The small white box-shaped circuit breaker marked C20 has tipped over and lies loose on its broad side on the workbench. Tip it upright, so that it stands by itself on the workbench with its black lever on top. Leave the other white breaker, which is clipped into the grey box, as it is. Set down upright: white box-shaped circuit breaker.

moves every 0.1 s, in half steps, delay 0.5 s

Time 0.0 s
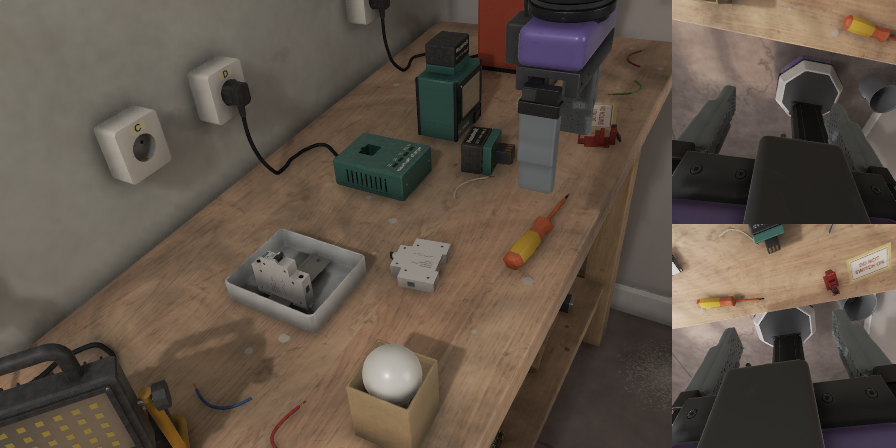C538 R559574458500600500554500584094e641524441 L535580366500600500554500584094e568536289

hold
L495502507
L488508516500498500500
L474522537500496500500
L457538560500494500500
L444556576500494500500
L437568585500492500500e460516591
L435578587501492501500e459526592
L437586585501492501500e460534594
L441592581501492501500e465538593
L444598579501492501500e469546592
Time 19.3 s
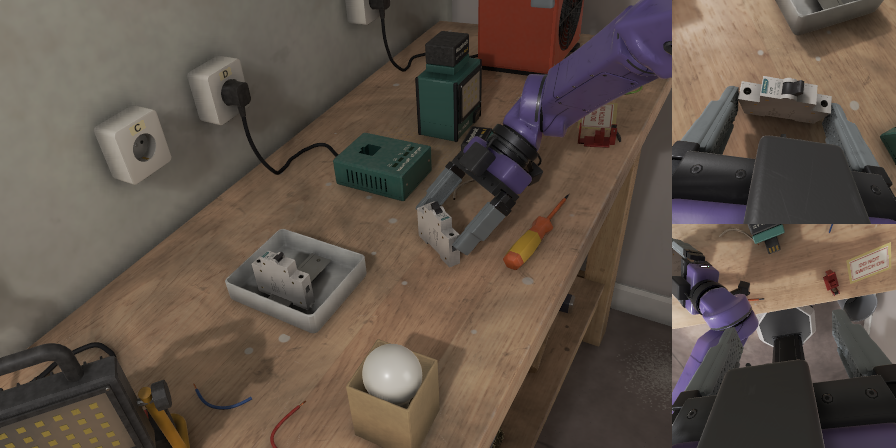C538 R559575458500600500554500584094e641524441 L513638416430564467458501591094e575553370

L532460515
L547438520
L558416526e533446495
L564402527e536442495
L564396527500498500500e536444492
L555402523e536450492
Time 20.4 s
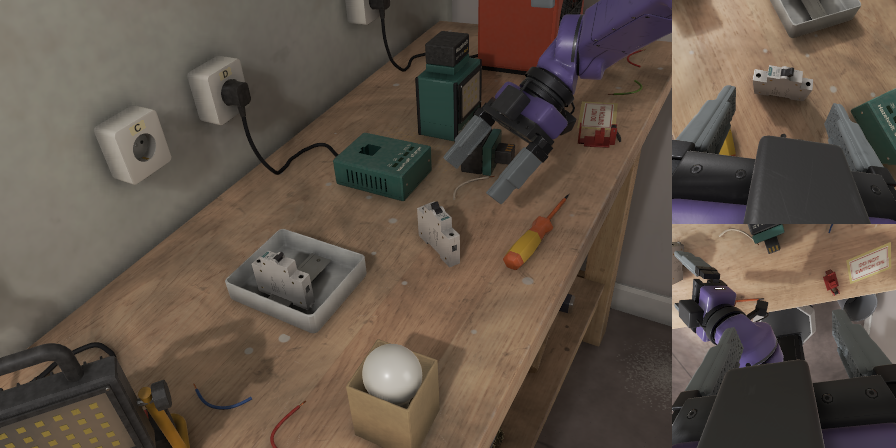C538 R559574458500600500554500584094e641524441 L527617422430564468458500591094e583540369

hold
hold
hold
hold
hold
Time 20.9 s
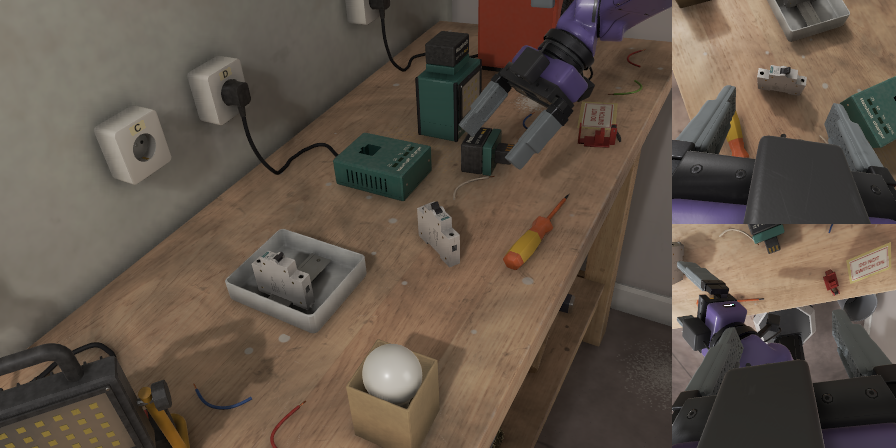C538 R559575458500600500554500584094e641524441 L531611424431564468458500591094e586537369

hold
hold
hold
hold
hold
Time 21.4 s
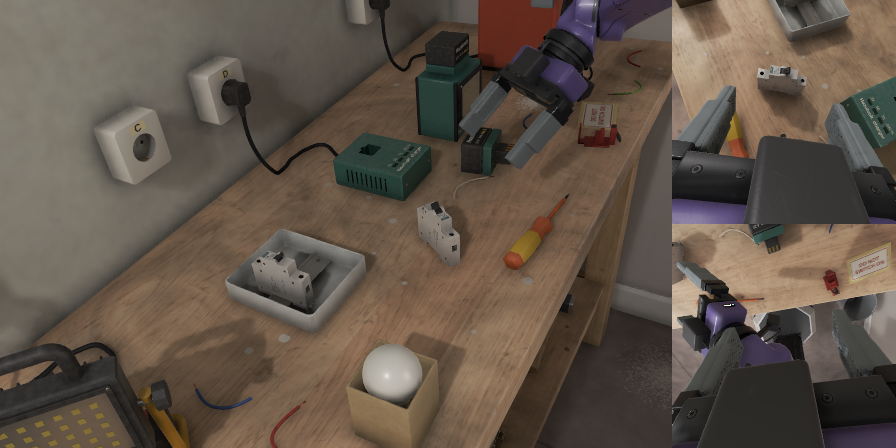C538 R559575458500600500554500584094e641524441 L531611424431564467458500591094e586537369

hold
hold
hold
hold
hold
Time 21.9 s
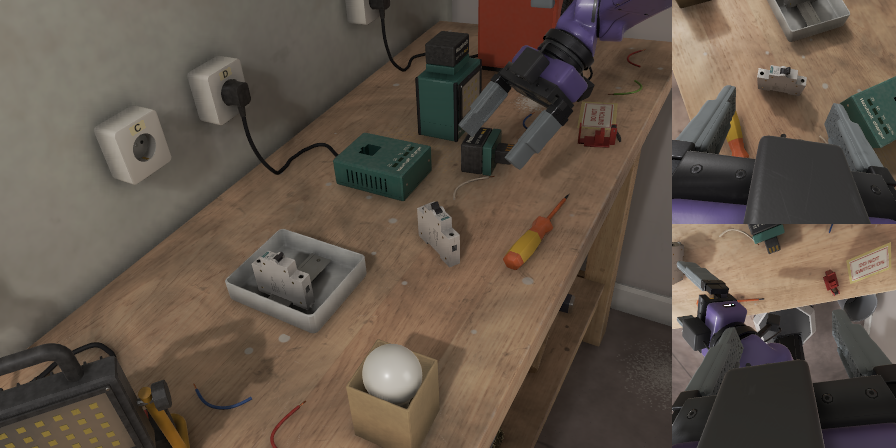C538 R559575458500600500554500584094e641524441 L531611424431564467458500591094e586537369

done
